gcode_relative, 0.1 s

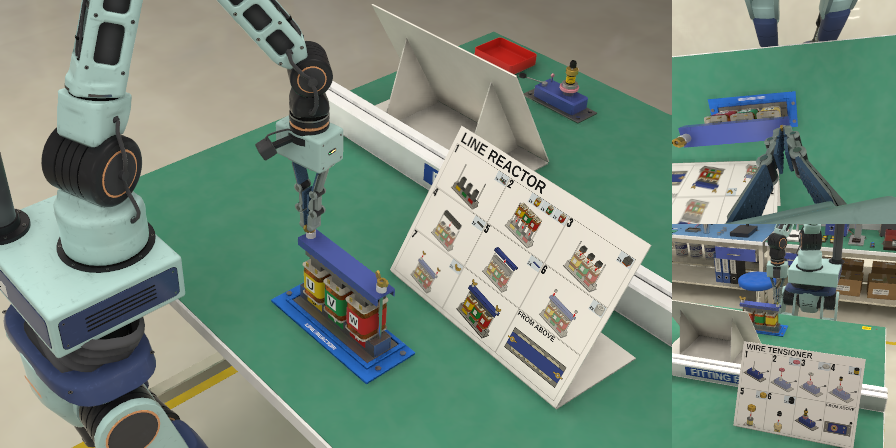R 356 -93 184, 0 0 -100, -17 99 0, 3. Base. Camera -452 -1120 1165, 51 61 -61, 77 -64 0

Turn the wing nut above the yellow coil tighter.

G91 G1 X0.4 Y-0.3 Z0.0 A0.0 B0.0 C-0.2 S17.0
